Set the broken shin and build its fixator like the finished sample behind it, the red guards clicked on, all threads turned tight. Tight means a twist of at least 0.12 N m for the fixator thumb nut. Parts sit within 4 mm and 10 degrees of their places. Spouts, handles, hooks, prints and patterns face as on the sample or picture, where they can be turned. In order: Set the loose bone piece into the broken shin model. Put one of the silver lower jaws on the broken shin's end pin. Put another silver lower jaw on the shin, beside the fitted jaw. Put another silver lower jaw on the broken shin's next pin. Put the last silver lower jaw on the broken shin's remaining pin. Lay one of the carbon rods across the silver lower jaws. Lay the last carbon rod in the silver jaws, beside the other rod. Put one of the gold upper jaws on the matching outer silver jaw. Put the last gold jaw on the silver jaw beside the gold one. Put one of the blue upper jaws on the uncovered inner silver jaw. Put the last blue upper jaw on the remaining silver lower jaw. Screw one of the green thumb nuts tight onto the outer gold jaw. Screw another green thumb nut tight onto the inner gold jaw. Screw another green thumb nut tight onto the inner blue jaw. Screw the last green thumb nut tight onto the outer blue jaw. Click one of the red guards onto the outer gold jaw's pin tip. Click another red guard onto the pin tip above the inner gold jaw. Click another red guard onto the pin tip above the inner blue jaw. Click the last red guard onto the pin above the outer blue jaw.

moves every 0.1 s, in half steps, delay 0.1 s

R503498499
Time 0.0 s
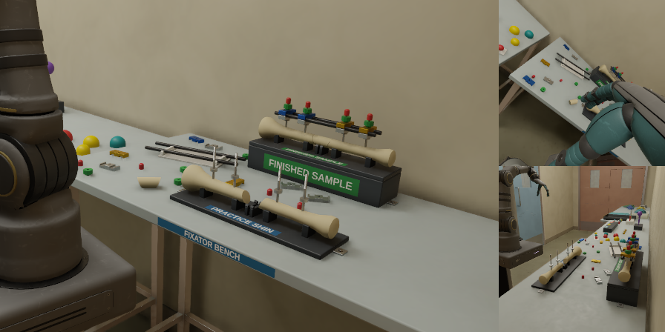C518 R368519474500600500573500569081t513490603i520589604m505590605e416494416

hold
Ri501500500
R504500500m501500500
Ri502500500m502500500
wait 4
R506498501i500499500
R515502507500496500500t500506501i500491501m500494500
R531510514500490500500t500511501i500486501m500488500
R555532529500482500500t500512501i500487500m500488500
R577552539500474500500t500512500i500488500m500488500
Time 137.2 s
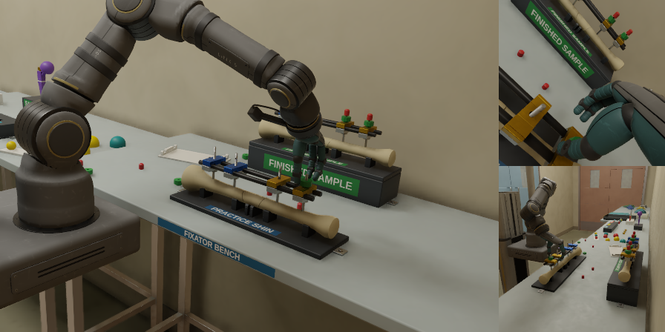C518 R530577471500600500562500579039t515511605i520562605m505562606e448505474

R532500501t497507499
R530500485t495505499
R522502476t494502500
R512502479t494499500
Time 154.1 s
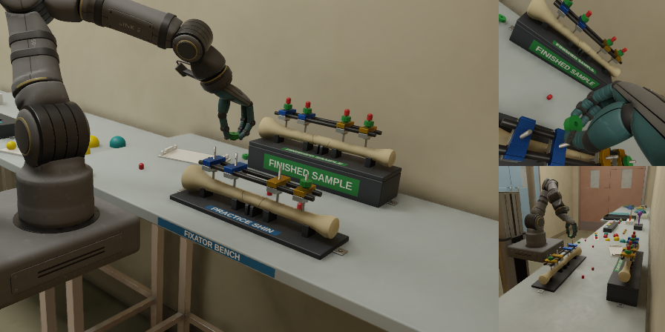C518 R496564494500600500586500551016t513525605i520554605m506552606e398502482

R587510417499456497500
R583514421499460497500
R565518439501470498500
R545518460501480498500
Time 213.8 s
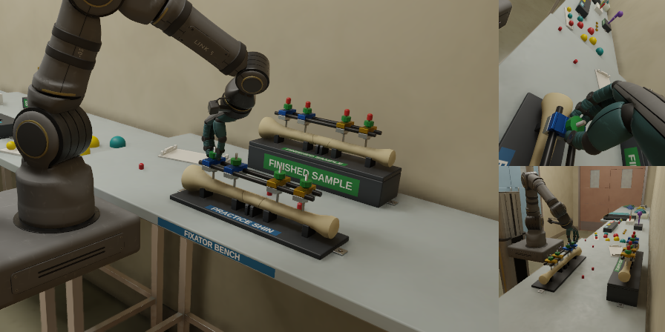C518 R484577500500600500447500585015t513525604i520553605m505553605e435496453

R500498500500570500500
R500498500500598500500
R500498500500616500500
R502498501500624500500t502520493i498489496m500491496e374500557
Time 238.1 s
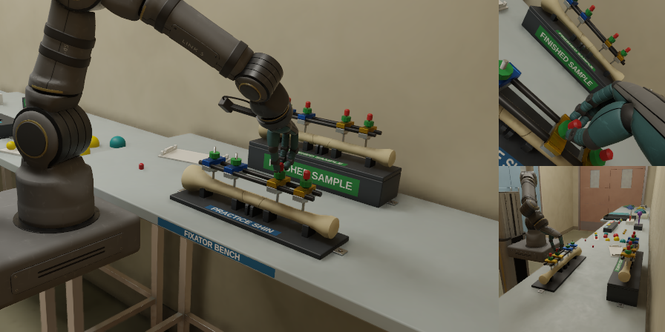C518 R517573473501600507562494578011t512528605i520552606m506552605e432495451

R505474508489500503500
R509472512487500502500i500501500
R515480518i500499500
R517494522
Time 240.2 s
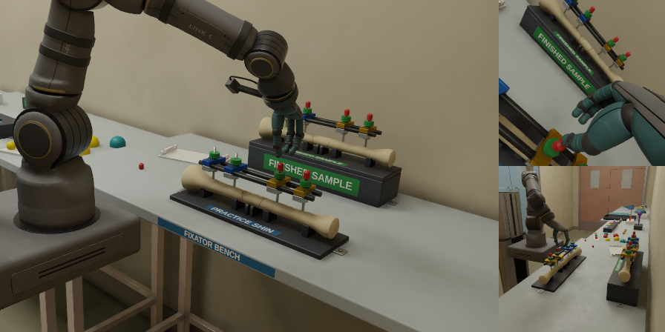C518 R518564478500600500562500578024t513521605i520557605m506557605e430495453

R412488580
R407502584
R406516581
R408522582
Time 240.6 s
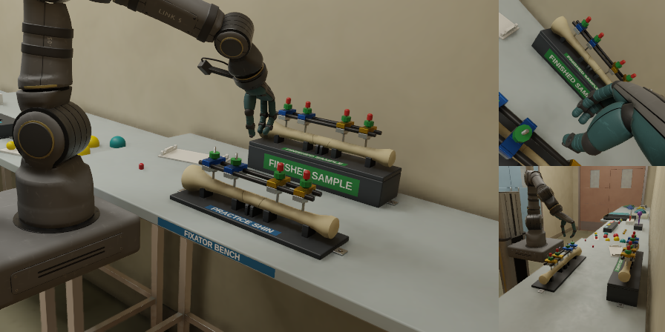C518 R503560491501600499562500578024t512521605i520557605m506558605e415493457

R409526581e433510514
R411530582e437512511
R411534582e444514508
R410536579e451514503
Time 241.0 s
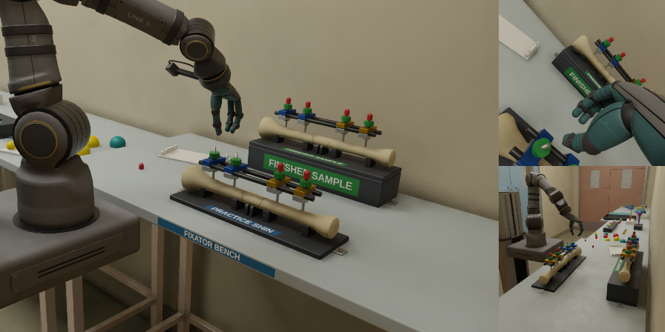C518 R486565506501600499562500578023t512522605i520557605m506558605e401495459

R410538579e458514503
R413540578e466512503
R413544578e473512507
R414544577e478510510
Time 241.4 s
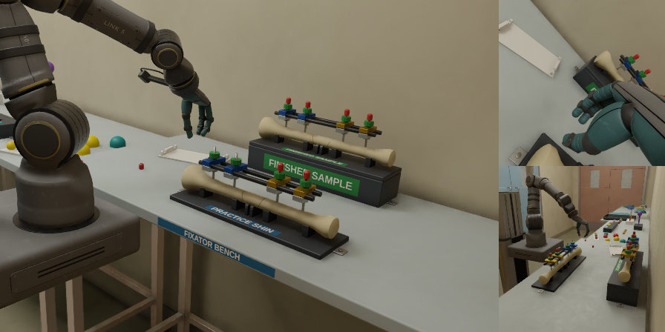C518 R469572520501600499562500578023t512522605i520557605m506558605e393497460

R414546577e482510517
R416550578502498501500e484510526
R417554576
R418556574
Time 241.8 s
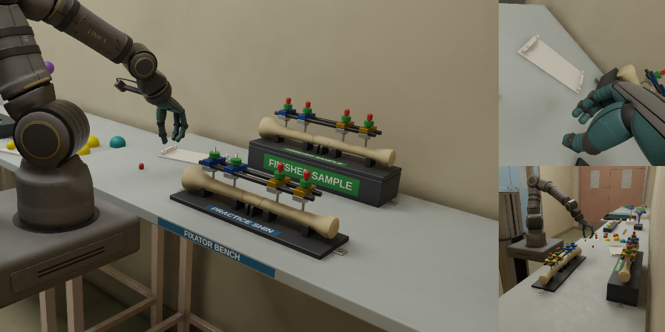C518 R453580534501600499562500578023t512522605i520557605m506558605e389499463

R422560572
R428562564
R449556546
R469544528
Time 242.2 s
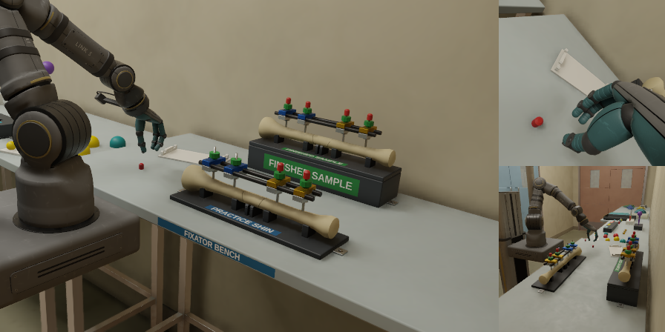C518 R438591547501600499562500579023t512522605i520557605m506558605e384504471

R487526511
hold
R500502500
hold
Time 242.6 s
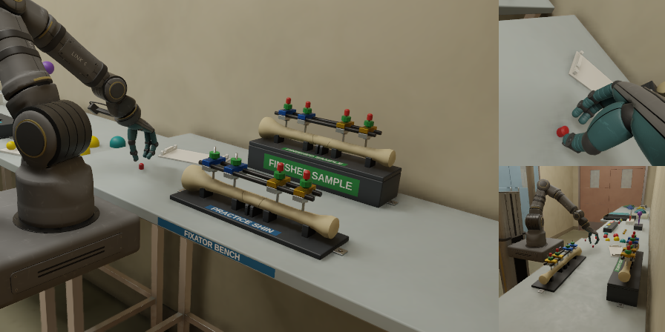C518 R434597551500600500562500579023t512522605i520557605m506558605e383506475

hold
hold
R503506499
R503514499
R503522499
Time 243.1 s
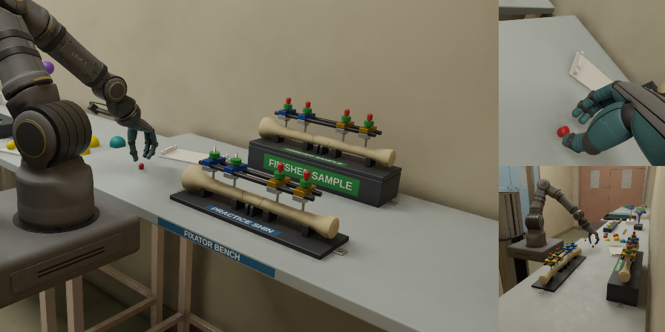C518 R434597551500600500562500579023t512522605i520557605m506558605e384505475

R503524499t500505500i500497500m500497500
R503522499t500507500i500495500m500494500
R503518499i500495500
R503512499t500506500i500495500m500494500
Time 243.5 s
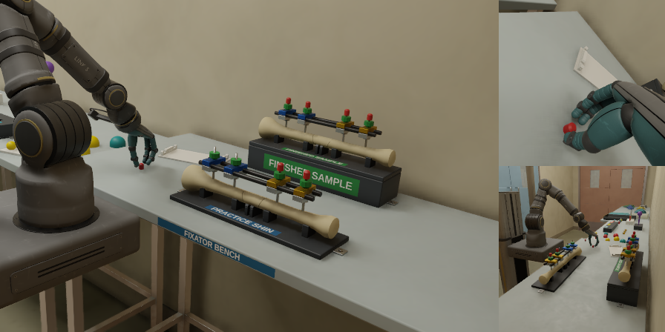C518 R434602551500600500562500579017t512525605i520555605m506555606e386505478

Rt500506500i500495500m500494500
Rt500506500i500495500m500494500
Rt500503499i500497500m500498499
Rt501507497i499498499m499497498
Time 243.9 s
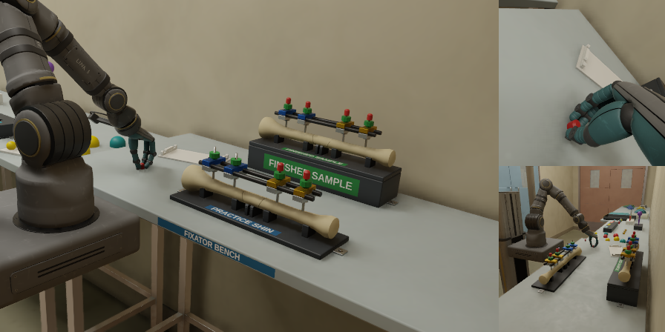C518 R434603550500600500562500579007t513530606i520550606m506549606e387505479

Rt501511496i499496498m499496497
Rt501514495i499495498m499495497
R503496499t501512496
R503486499m500495498
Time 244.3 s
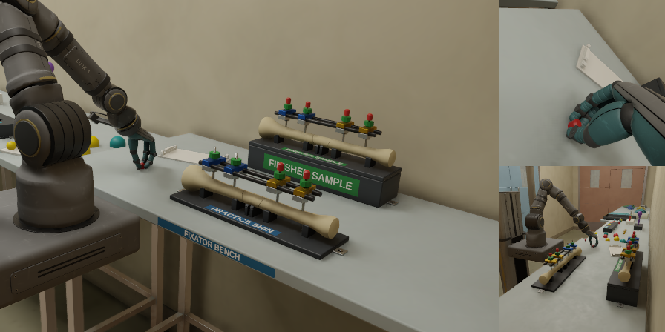C518 R434603550500600500562500579005t513532605i520549605m505549605e387505479

R505472496i499494498
R519454484
R536442468
R554436449
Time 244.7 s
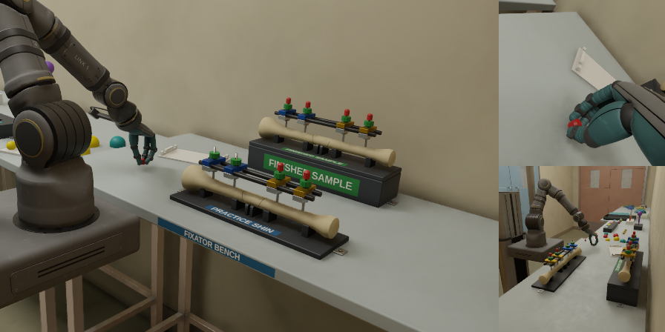C518 R435599550500600500562500579005t512532605i520549605m505549605e386504476

R565432434e513478440
R572434427e510482441
R575434426
R576436424
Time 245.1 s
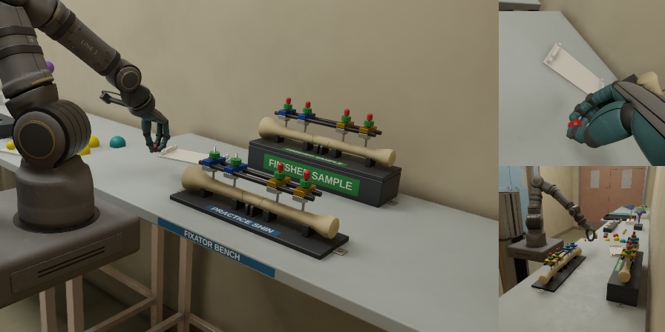C518 R446587539500600500561500579005t512532605i520549605m505549605e389500465

R579438424
R580440422
R581442420
R582444419e507498497
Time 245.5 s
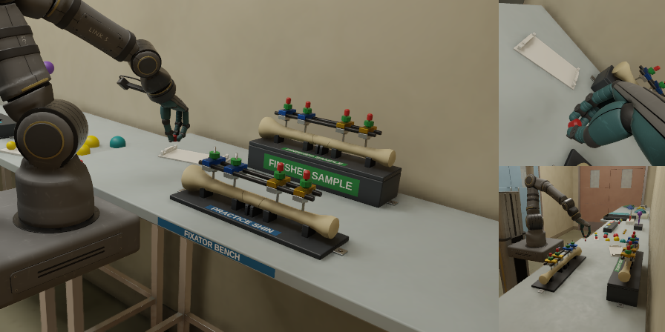C518 R459575526500600500561500579005t512532605i520549605m505549605e390498458

R584448420
R585452418
R585458418
R586466416
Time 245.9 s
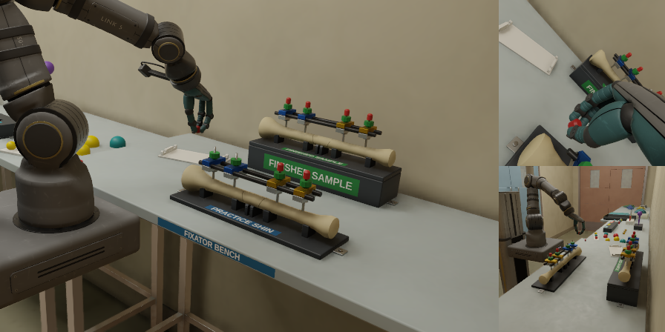C518 R474566511500600500561500579005t512532605i520549605m505549605e393497457

R586478416
R580502422
R568526434
R545540457
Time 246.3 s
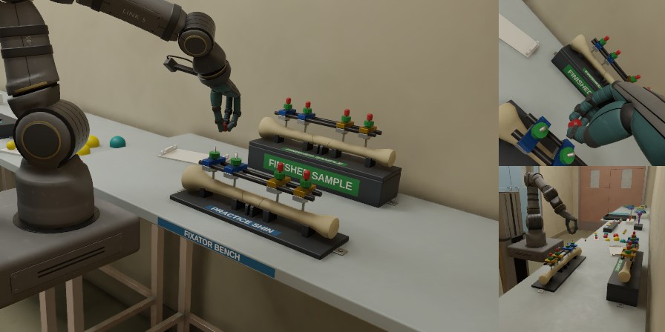C518 R490561496500600500561500579005t512532605i520549605m505549605e403494456

R524540479
R508526495
R503512499
hold
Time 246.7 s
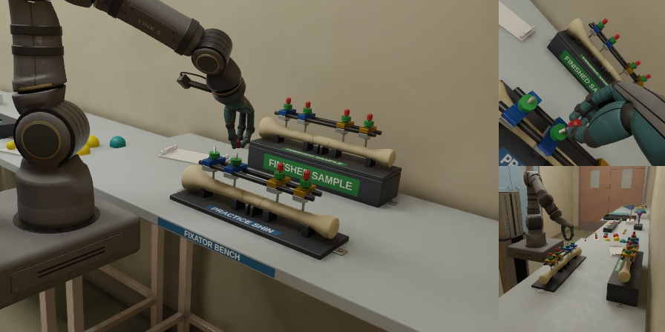C518 R496568490500600500561500579005t512532605i520549605m505549605e410493456

hold
R500500500502500501500
R500502500504500500500
R499502497507500500500
hold
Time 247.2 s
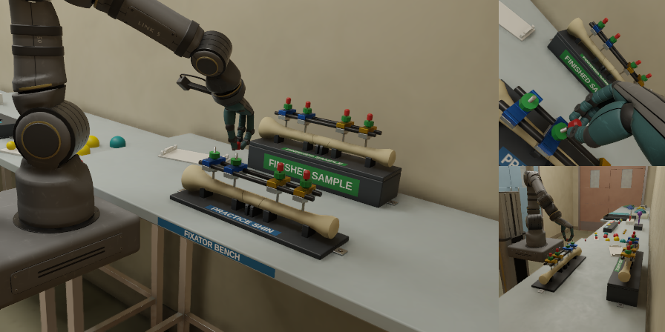C518 R496568490500600501562499579005t512532605i520549605m505549605e410493456

R500502500505500499500
hold
R502506501
R503508499
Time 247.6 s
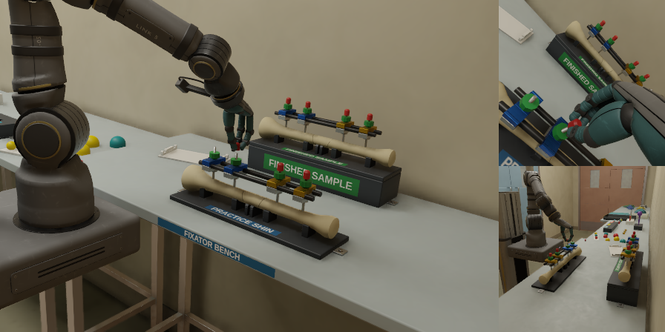C518 R495569490501600505562496579005t512532605i520549605m505549605e410493455

R502512501
R500514500
R500514500i498493497
R500514500
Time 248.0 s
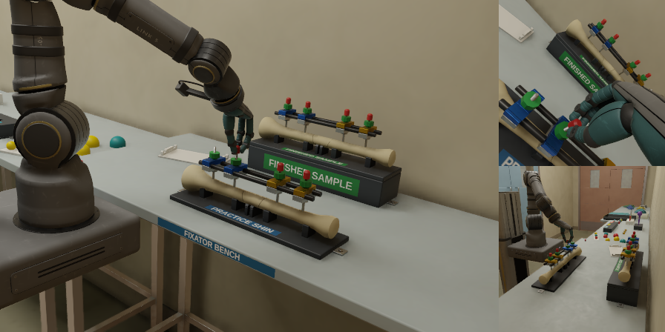C518 R495571490501600505562496579005t512532605i520549605m505549605e411493455

hold
R502504501t501508498i499495499m500497499
hold
hold
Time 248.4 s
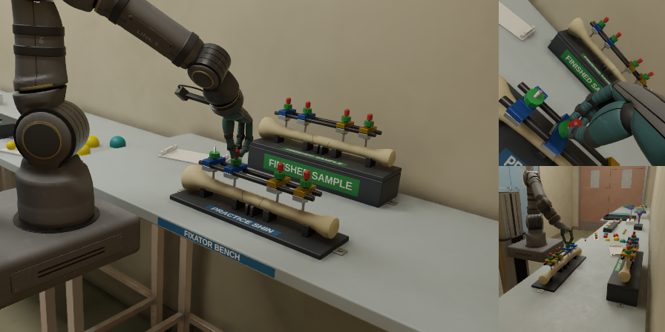C518 R495573490501600505562496579005t512532605i520549605m505549605e411493455

Ri499495498
Rt501506498i499496498m500497499
R502502501t500502500i500499500m500499500
Rt500499500i500501500m500501500
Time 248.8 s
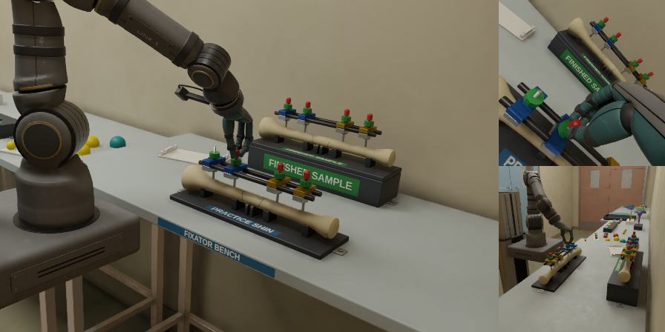C518 R495572490501600505562496579005t512531605i520549605m506549605e412493455

Rt500499500i500501500m500501500
Rt500498500i500502500m500502500
Rt500498500i500503500m500503500
R503496499499500502500t500494500i500506500m500506500
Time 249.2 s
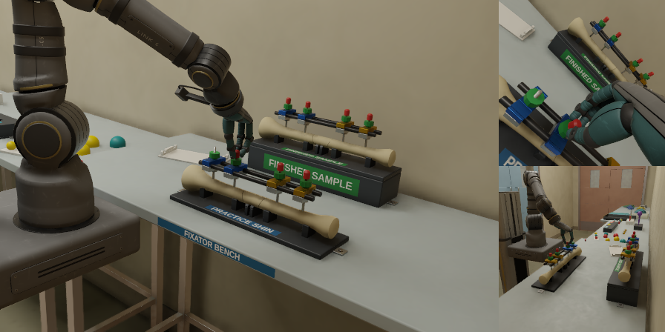C518 R495573490501600505562496579009t512529605i520551605m506551606e412493455

R502486501495500501500t501494500m500506500
R504474505493500500500i500502500m500502500
R511470516493500500500t501498499
R521476524495500501500
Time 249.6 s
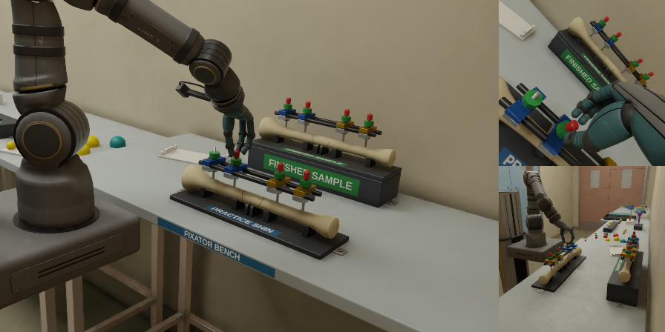C518 R495571490500600502562498579020t512524605i520556605m506556606e411493455

R519492523
R512506514
R506516506
R502520501
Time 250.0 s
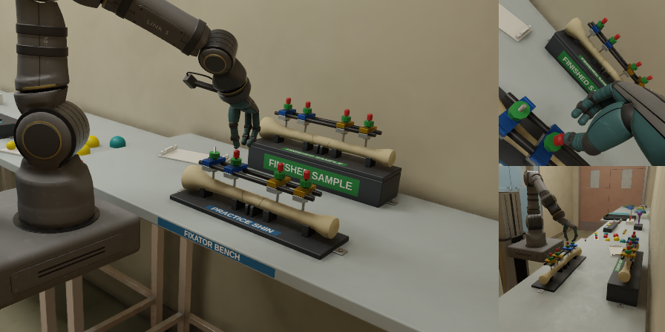C518 R498568494500600500562501579020t513523604i520556605m506555606e413493456

R502520501
R502526501
R502526501500500500500t499499501
hold
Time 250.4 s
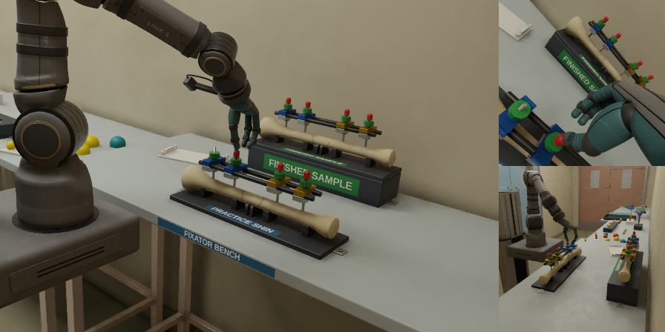C518 R498569494500600499562500579019t513524604i520556605m506555606e414493456

hold
R502510504
R502496504t498498502
R503494502
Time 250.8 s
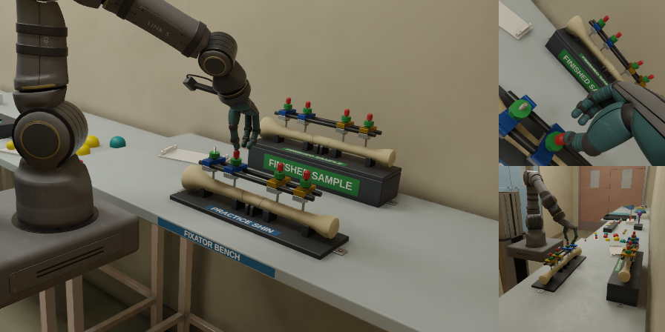C518 R498569494500600499562501579019t513524604i520556605m506555606e414493456

Re496500491
R501496498
Rt501501499e502498480
hold
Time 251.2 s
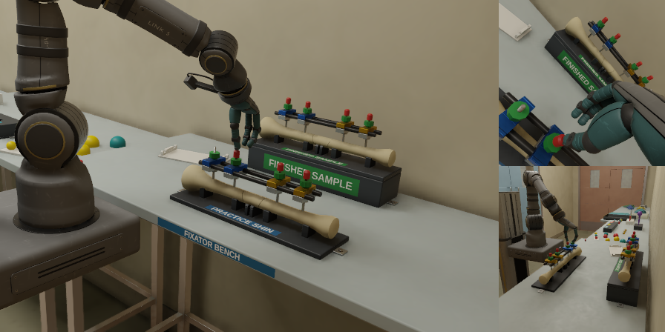C518 R498568494500600500562501579021t512522605i520556605m506555606e414493455

Re505500477
hold
Re505502477
Re505500477
